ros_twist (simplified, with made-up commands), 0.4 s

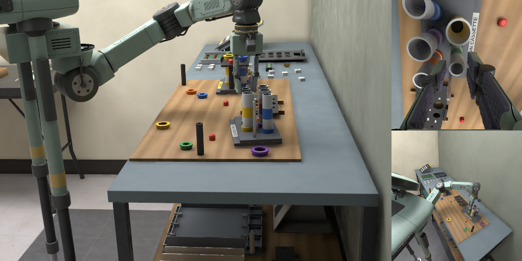R 617 -349 144, -1 2 -100, -92 40 2, 31. Base. Camera -180 -1604 502, 43 85 -31, 89 -46 -5

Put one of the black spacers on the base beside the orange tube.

twist: {linear: {x: 0.025, y: 0.141, z: 0.091}, angular: {x: 0.00, y: 0.00, z: 0.00}}
gripper: {position: 0.031}
cmd_vel: {linear: {x: 0.000, y: 0.000}, angular: {z: 0.000}}
